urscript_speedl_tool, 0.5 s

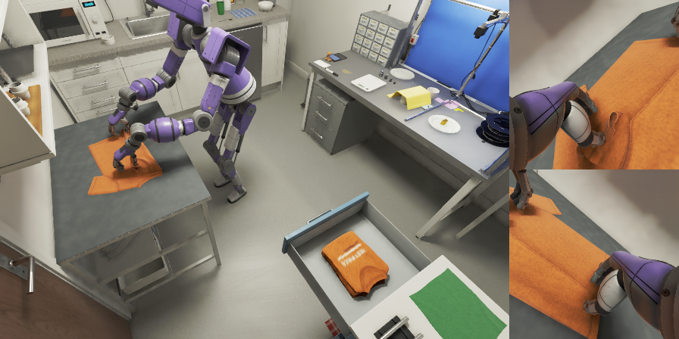R -743 945 1118, -2 100 -2, -78 -3 -62, 38, tips 15 20 124, 21 73 125, 4 73 125, -13 74 122. L -627 944 868, -3 100 -1, 95 3 32, 43, tips 15 -18 124, 21 -76 126, 4 -76 125, -13 -76 122. Base. Camera 973, 0 75 66, 100 0 0

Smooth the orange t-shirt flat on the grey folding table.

speedl(in_tool([0.000, 0.024, -0.050, 0.00, 0.00, 0.00]), a=5) # right
rq_move(153) # right
set_thumb([0.000, 0.000, 0.000]) # right
set_index([0.000, 0.000, 0.000]) # right
set_middle([0.000, 0.000, 0.000]) # right
set_ring([0.000, 0.000, 0.000]) # right
speedl(in_tool([-0.018, -0.046, -0.001, 0.21, -0.02, -0.14]), a=5) # left
rq_move(142) # left
set_thumb([0.000, 0.000, 0.000]) # left
set_index([0.000, 0.000, 0.000]) # left
set_middle([0.000, 0.000, 0.000]) # left
set_ring([0.000, 0.000, 0.000]) # left
set_base([0.000, 0.000, 0.000])
